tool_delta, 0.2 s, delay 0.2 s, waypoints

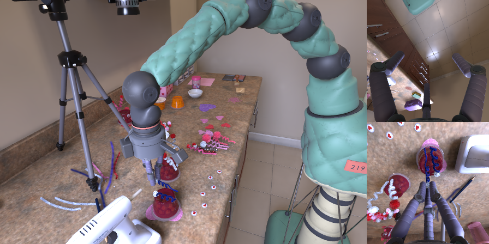R -92 398 421, 0 100 0, -6 0 -100, 10. L 408 191 251, 0 100 0, 93 0 -38, 102. Camera 482, -2 48 87, 100 4 0

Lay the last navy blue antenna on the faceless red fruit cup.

R500500518501499500499 L500500500500500500500
